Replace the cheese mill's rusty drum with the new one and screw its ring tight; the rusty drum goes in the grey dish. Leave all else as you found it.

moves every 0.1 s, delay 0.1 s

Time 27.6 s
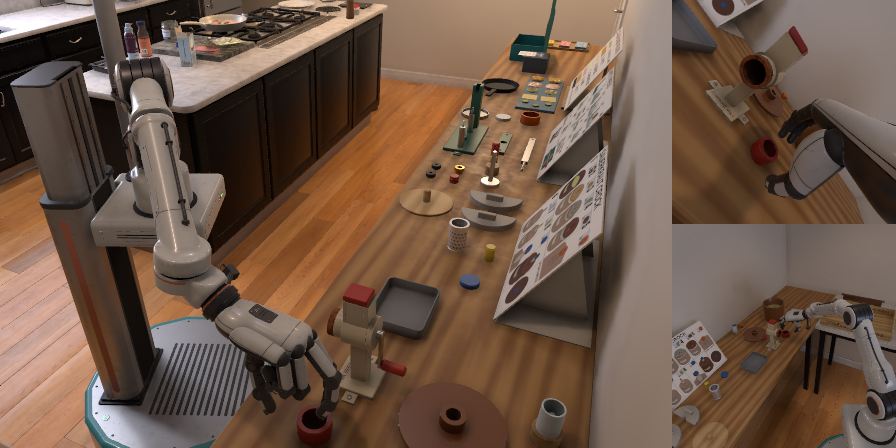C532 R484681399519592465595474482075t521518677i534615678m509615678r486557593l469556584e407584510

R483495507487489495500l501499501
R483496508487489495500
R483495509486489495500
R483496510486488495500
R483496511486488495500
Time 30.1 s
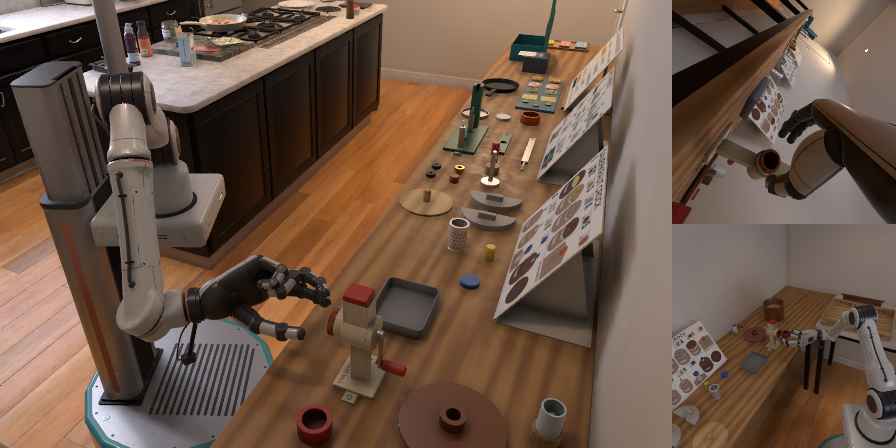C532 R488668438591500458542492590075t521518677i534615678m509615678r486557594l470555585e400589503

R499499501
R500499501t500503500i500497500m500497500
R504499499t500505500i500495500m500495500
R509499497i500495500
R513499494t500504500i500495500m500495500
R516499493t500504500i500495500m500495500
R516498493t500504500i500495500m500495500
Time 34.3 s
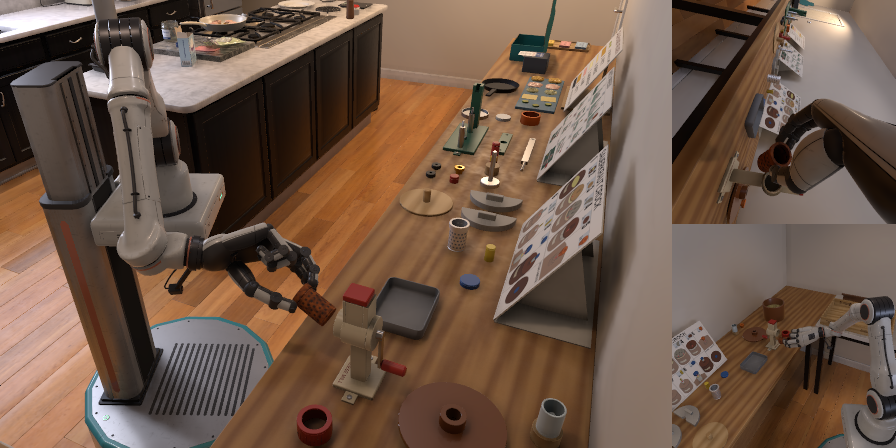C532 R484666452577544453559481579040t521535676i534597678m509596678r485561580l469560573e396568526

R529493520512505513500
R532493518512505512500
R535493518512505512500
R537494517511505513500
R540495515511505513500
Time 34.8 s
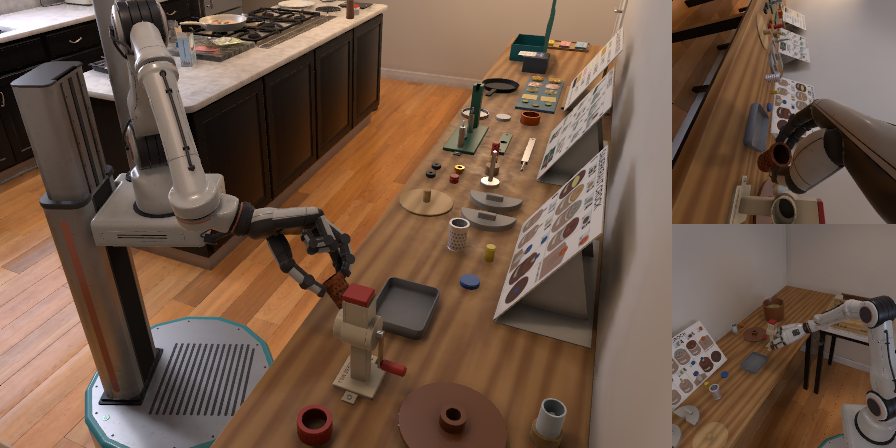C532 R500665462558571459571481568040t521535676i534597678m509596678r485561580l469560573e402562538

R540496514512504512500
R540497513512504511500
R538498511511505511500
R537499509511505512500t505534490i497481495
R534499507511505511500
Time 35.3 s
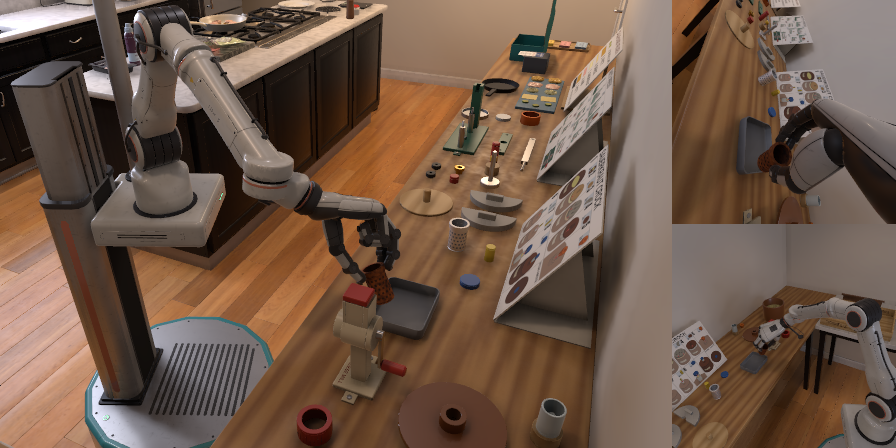C532 R520665470534590473581486557040t521535676i534597678m509596678r485561580l469560573e414567537

R531501505511505511500
R528502504511505511500
R523503502511505511500
R517504500510505510500
R510503500507504508500
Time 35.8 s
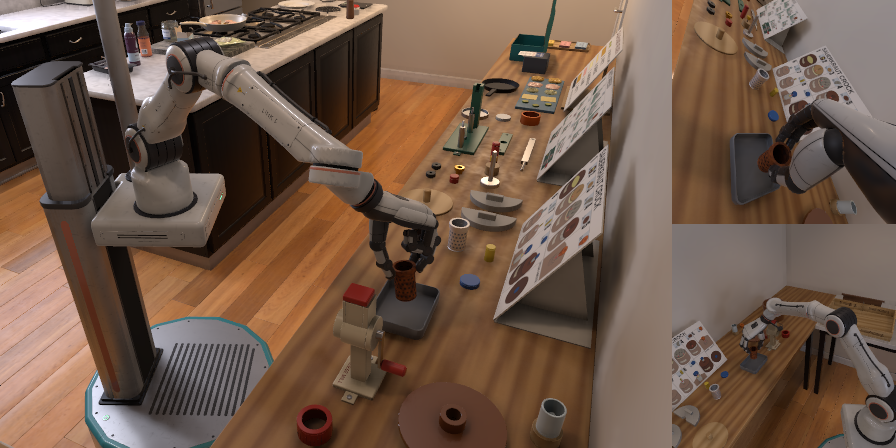C532 R536667473509599492588496547040t522535676i534597678m509596678r485561580l469560573e430581528

R505502500505502505500
hold
hold
hold
hold
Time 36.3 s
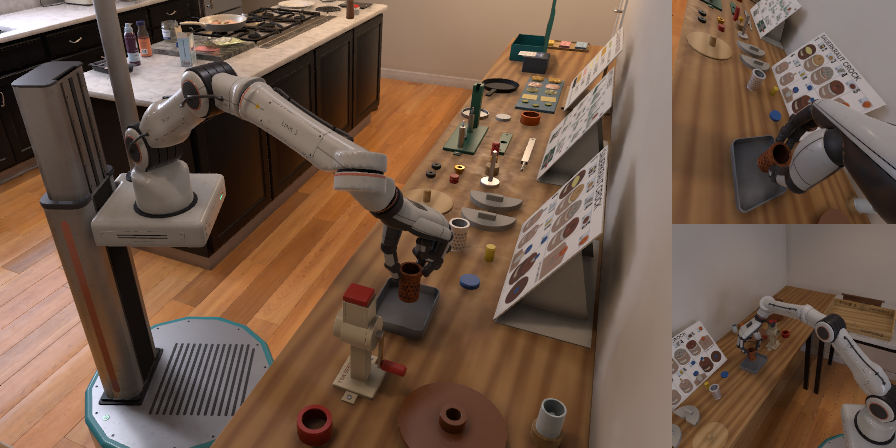C532 R539668473500600501590500543040t522535677i534597678m509596678r485561580l469560573e436590524

hold
R499503501
R499508501
R499515501
R499518501
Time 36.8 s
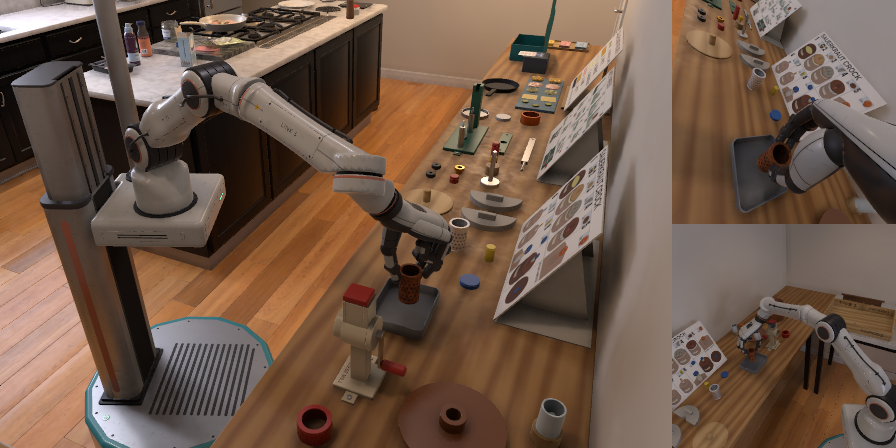C532 R539670473500600500590500543040t522535677i534597678m509596678r485561580l469560573e436590524

R499517501
R499514501t502534489
R499508501
R499504501
hold
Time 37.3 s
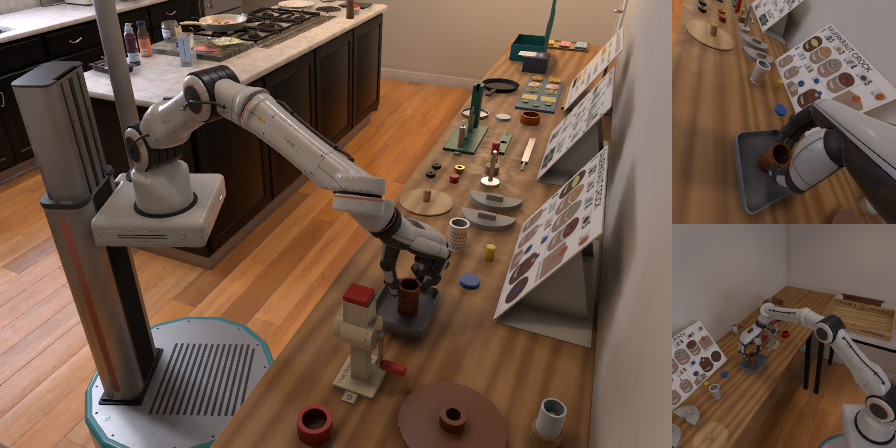C532 R539679473500600501590500543040t521535676i534597678m509596678r485561580l469560573e437592523

hold
R499500501500501500500t503526493i498486496m499488496
Rt501509499i499495499m500496499
Rt500499500i500501500m500501500
R499499501t500499500i500501500
R498498501t500499500i500502500m500502500
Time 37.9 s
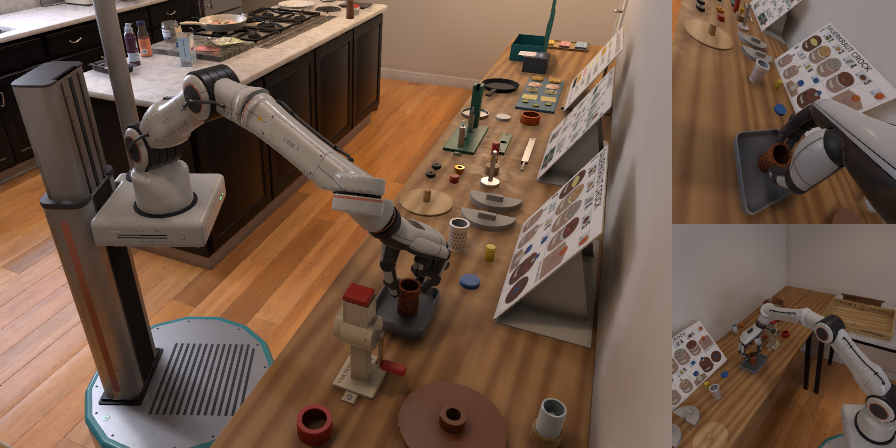C532 R539679473500600500591500542044t521533677i534598678m509597678r485561580l469560573e437592523

R498496501t500499500i500502500m500502500
R499489502499500499500t500495500i500506500m500506500r500499502l500499502
R499482504498500496500t500489500i500511500m500511500r500500505l500500504
R498477508497500492500t500486500i500514500m500515500r500498505l500498505
R497477513496500488500t500491500r501496506l501497508
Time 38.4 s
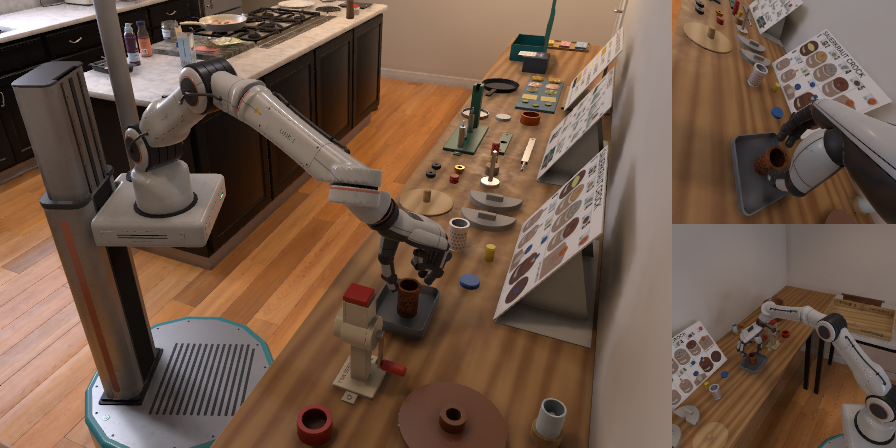C532 R539674474504600498590497543061t521525677i534607678m509606678r485560583l468559575e435589524

R499477522494500485500r501497506
R501478531494500484500r500498505l501500504
R506478539494500485500l501500502
R511481544495500487500r500500503l501500502
R516485547496500491500r500500503
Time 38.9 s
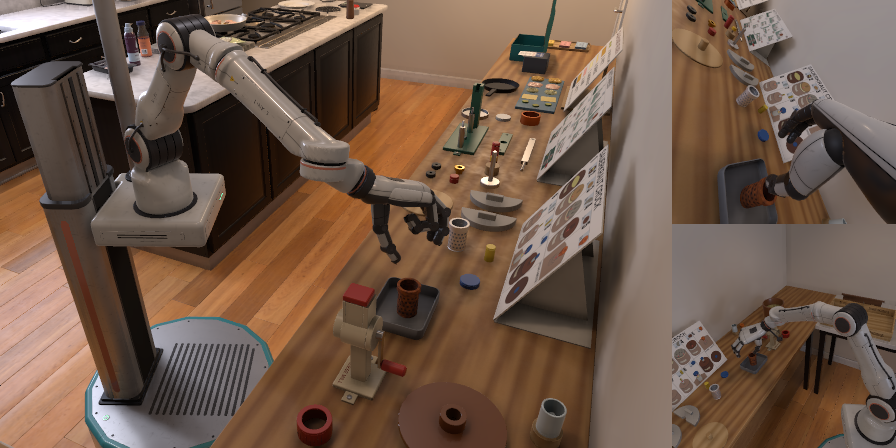C532 R542662489532594488587477544075t521518677i534615678m509615678r486557590l469556583e423570538

R520489547498500494500l501499501
R524492546r500501502l500499501
R527495545
R531499543502501502500
R532503540503501505500
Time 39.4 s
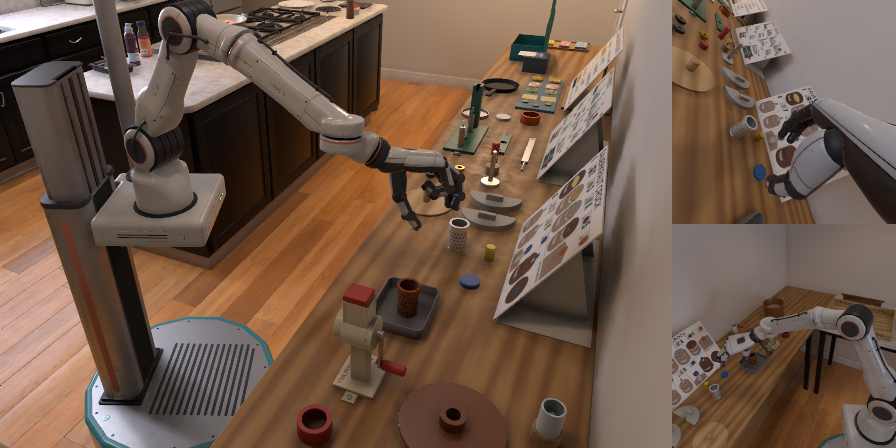C532 R556657514537591485586472544075t521518677i534615678m509615678r486557594l469555585e422565550

R532506536504500507500
R531508532504500509500
R529510526505500511500
R526511520506500512500
R522512513506501513500
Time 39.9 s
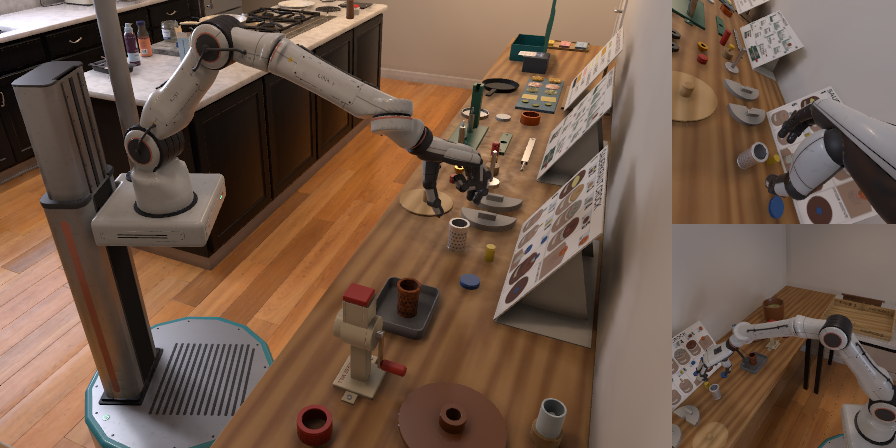C532 R573663531519598492590485541075t521518677i534615678m509615678r486557594l469555585e437574553

R517512508506501513500
R511510505504501510500
R505506502503501506500
hold
R499499499500500500500
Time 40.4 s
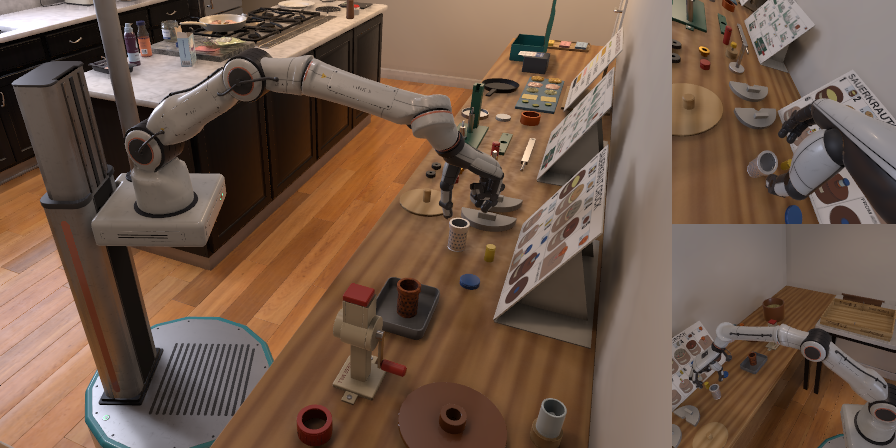C532 R579669535500600500592500539075t521518677i534615678m509615678r486557594l469555585e452591550

hold
hold
hold
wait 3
R498499499
hold
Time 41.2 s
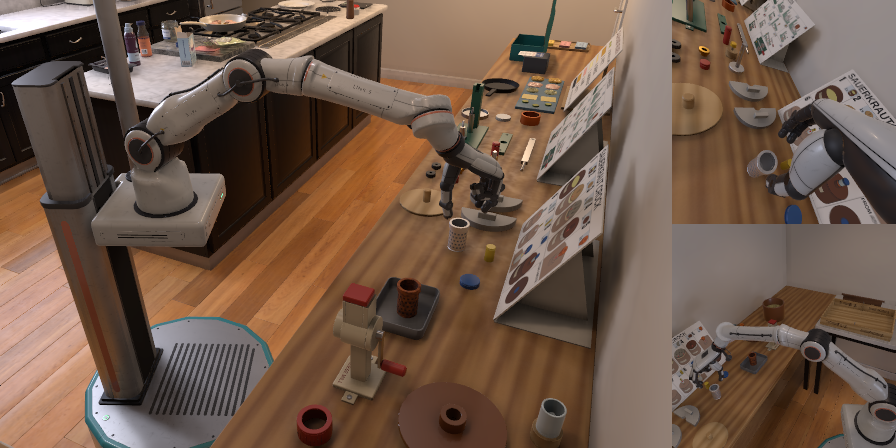C532 R579668535500600500592500539075t521518677i534615678m509615678r486557594l469555585e452591550

hold
hold
R497505502t500505500i499495500m500495500
R494513503
R493519502t500505500i500495500m500495500
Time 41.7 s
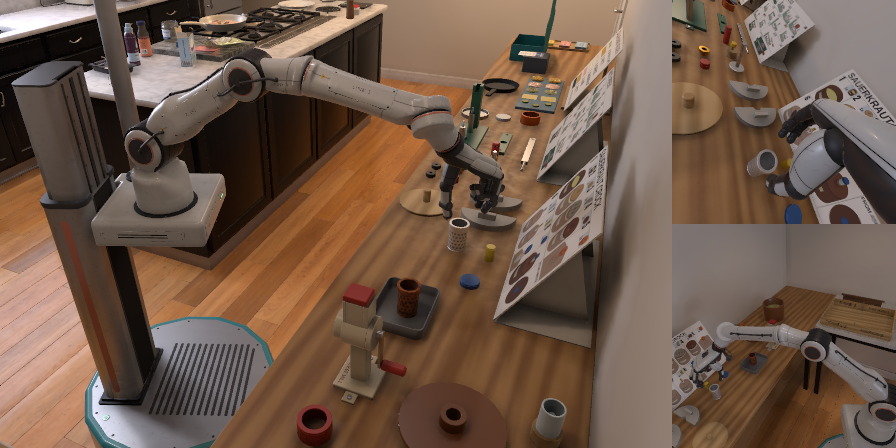C532 R578669535500600500592500539074t521519677i534614678m509614678r486557594l469555585e452591550

R495519501t500504500i500495500m500495500
R497517501t500504500i500495500m500495500
R498512501i500495500m500495500
R499505500t500504500i500494500m500495500
Rt500504500i500495500m500495500
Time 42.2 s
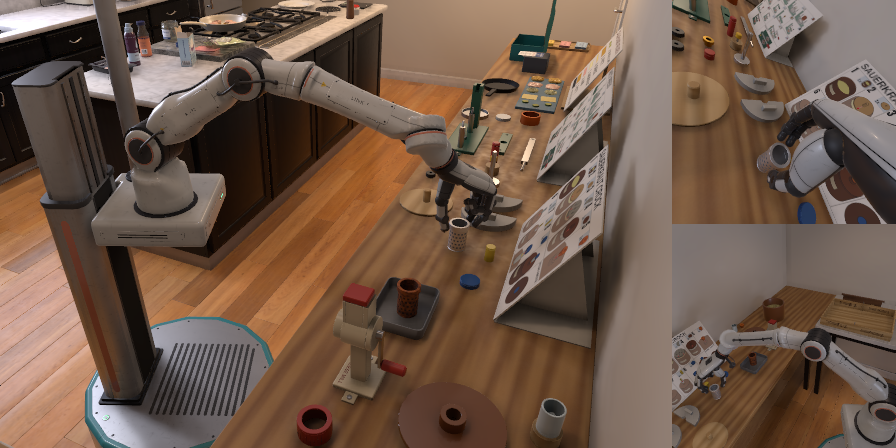C532 R576679536500600500592500539058t521526677i534605678m509605678r486557594l469555585e452591550

Rt500504500i500494500m500495500
Rt500504500i500494500m500495500
Rt500504500i500494500m500495500
Rt500504500i500494500m500495500
Rt500499500i500499500m500495500
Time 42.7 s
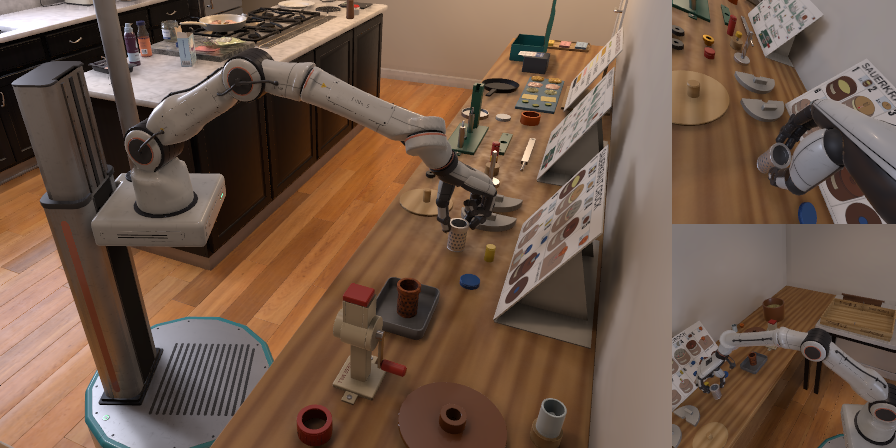C532 R576680536500600500592500539045t521531677i534597678m509598678r486557594l469555585e452591550

Rt500502500i500498500m500499500
Rt501515497i499492498m500495498r500500498l501501498
Rt502529493i498486496m499490495r500500496l501501496
Rt503537489i497482494m499484493r500500496
Rr500500496l501501496
Rt504536490i498481495r500500496l501501496
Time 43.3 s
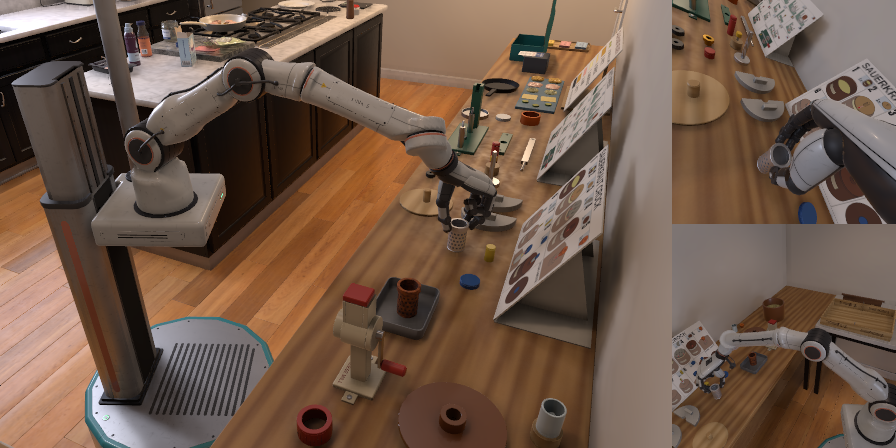C532 R576680536500600500592500539040t521533676i534595678m508595677r486557591l470556581e452591550

R499496501r500500496
R498492500r499501496l500501497
R496485500498499498500i497481494r499501496l500501497
R493479499496498495500
R486475497493497491500r500501496l500501497
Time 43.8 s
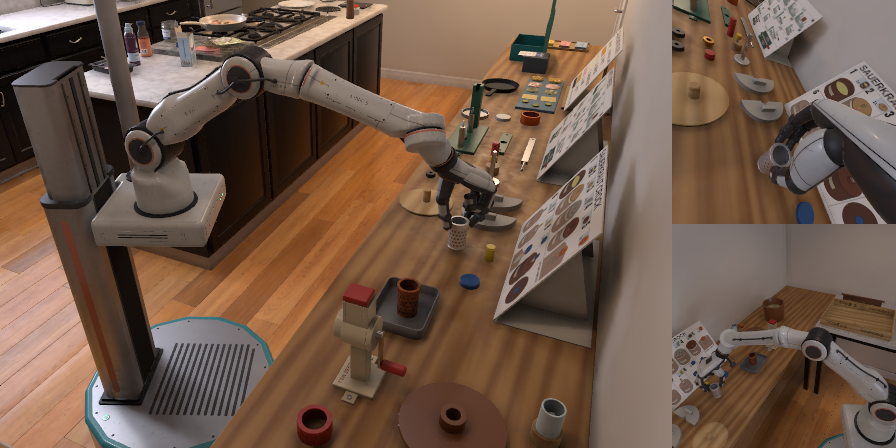C532 R576677535501600499592500539040t521533676i535595678m508595677r486558585l470558576e451589551

R478475492490495489500
R469475487488495489500
R464477483489495489500r500502498l500501498
R460479479490495490500
R458482475490495491500
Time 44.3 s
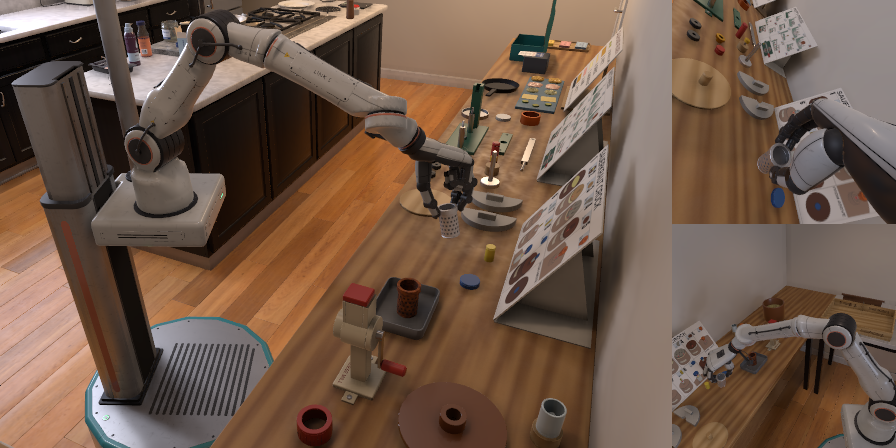C532 R564663529522596482587489548040t521533677i534595678m508594677r486559581l469559573e432570555

R457485474490495491500
R457487473491496492500
R457489471492496492500
R457490470492496492500
R457492468492496493500
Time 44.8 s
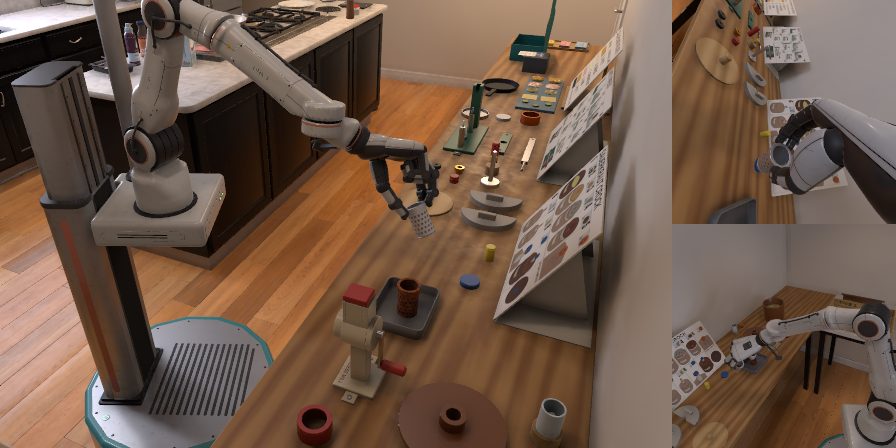C532 R542655514542585468580482557040t521533677i534595678m508594677r486560580l469560572e410558558

R457494467491496493500
R457497465491496493500
R458499465492496493500
R459502464492496492500
R461503463492496492500t505536489i497481494m500485495r499501499
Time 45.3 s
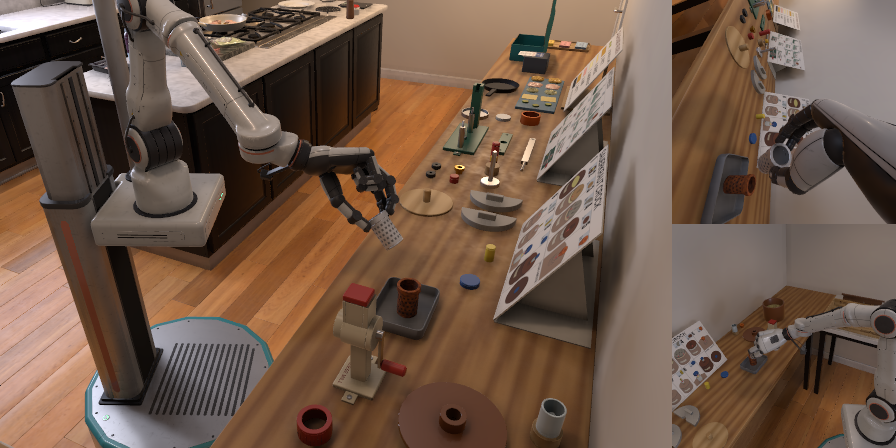C532 R519651496557571459572480566040t521533677i534595678m508594677r486560580l469560572e397555559

R462505462492496492500
R462507461491496492500
R463510461491497492500
R464512459490496491500
R467514459490496490500
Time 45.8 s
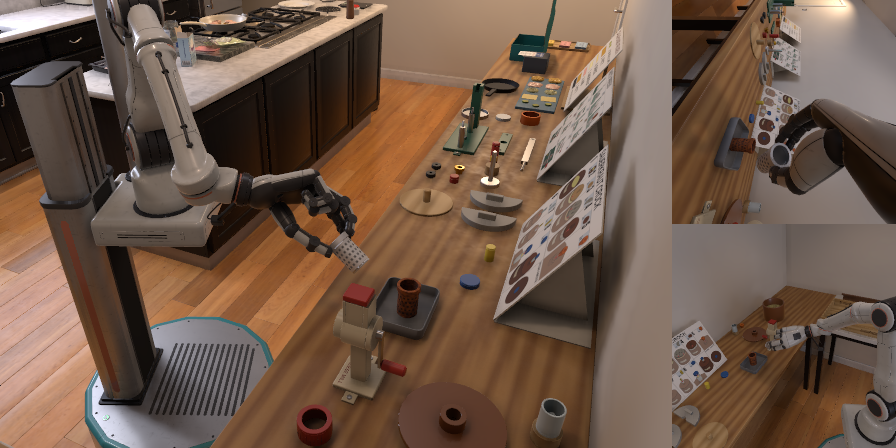C532 R498653475571553454563480575040t521533676i534595678m509595678r485561579l469560572e396557549

R468517458489496490500
R471519459489495489500
R475520461488495488500
R483520466488495488500
R489520471488495487500
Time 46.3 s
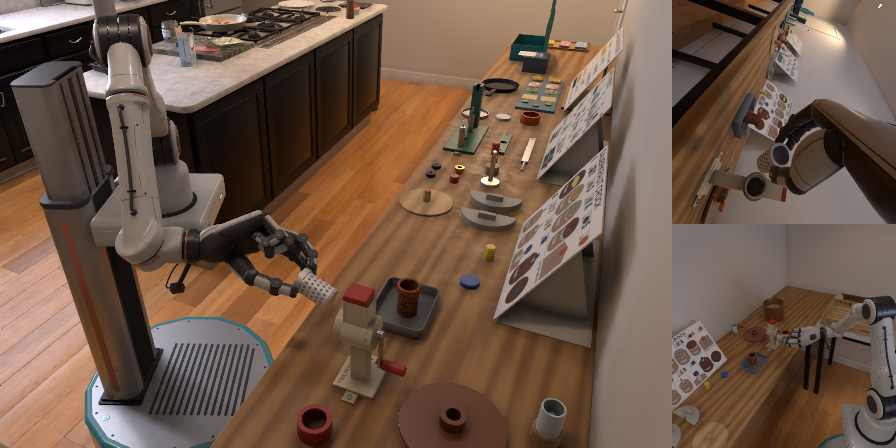C532 R482661453584526453552484584040t521534676i534595678m509595678r485561579l469560572e395569523

R497516478489495488500
R502512484490496491500
R505506491494498494500
R505503496497500497500
hold
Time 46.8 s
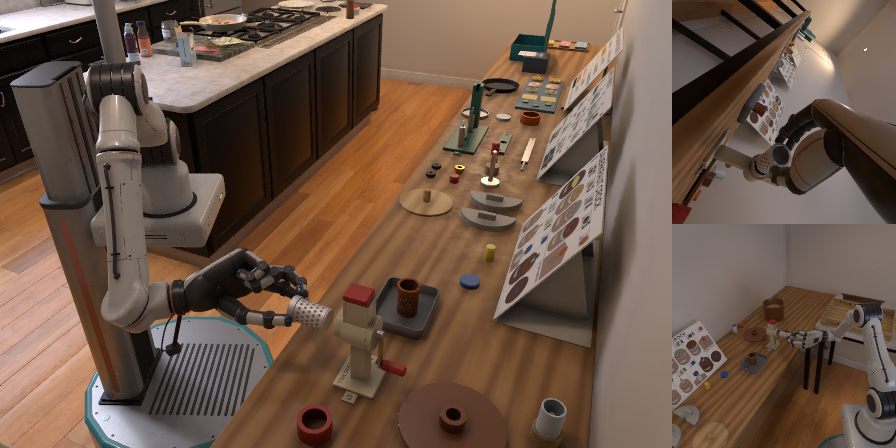C532 R481667442591502458542490590040t521534676i534595678m509595678r485561579l469560572e396586505

R501499501
hold
hold
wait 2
R501499502t506535489i496480494
hold
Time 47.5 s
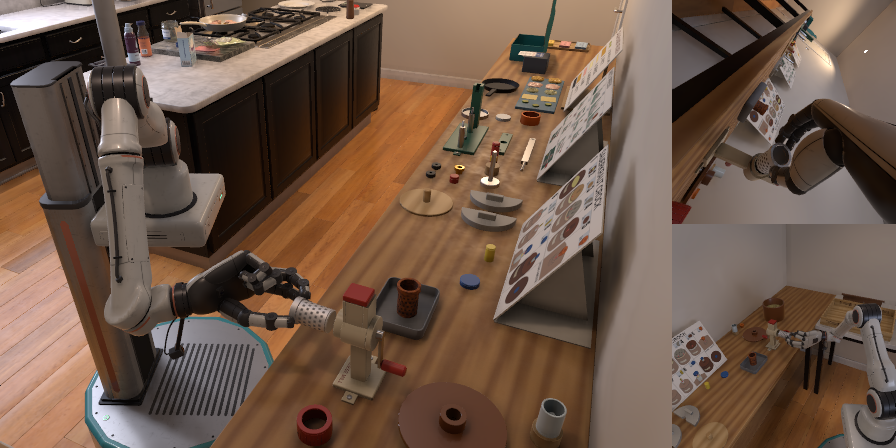C532 R482667441591500457542491590040t521534676i534595678m509595678r485561579l469560572e396586505

hold
hold
R502499500500499499500
R505499499t502535490
R509500497499499499500
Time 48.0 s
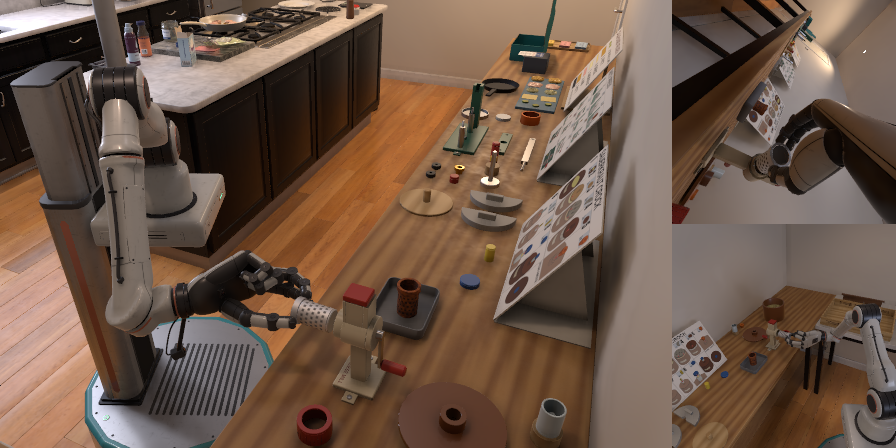C532 R483667441591500458542491590040t523533676i533595678m509594678r485561579l469560572e397587505

R513499496499499499500
R516499494
R518498493
R520499492
R519499492
